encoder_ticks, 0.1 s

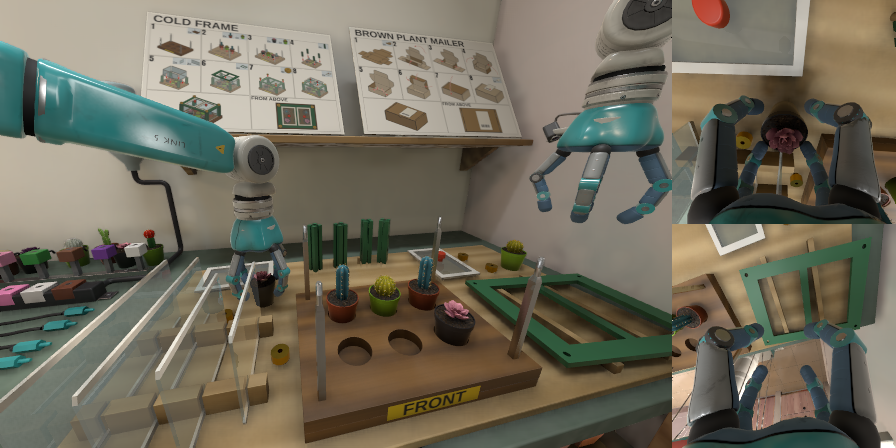R joints 107 95 -109 115 -74 76 8, 383 -421 1040, 0 0 -100, -89 -45 0, 61, tips 0 -37 123, 37 0 124, 0 37 123, -37 0 123. L joints 88 14 -89 52 -83 75 12, 542 28 890, 0 1 -100, 75 -66 0, 61, tips 0 38 123, 37 0 123, 0 -37 123, -37 0 123. Torso joints 471. Base. Camera 168 -21 1110, 93 -22 -29, -23 -97 0
3267,3133,808,3359,1203,2911,2138,61,0,-37,123,37,0,124,0,37,123,-37,0,123,3049,2206,1031,2637,1103,2900,2190,61,0,38,123,37,0,123,0,-37,123,-37,0,123,471,0,0,2048

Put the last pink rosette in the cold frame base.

3267,3133,808,3359,1203,2911,2138,61,0,-37,123,38,0,123,0,37,123,-37,0,123,3047,2204,1030,2634,1102,2898,2189,61,0,38,123,37,0,123,0,-37,123,-37,0,123,471,0,0,2048
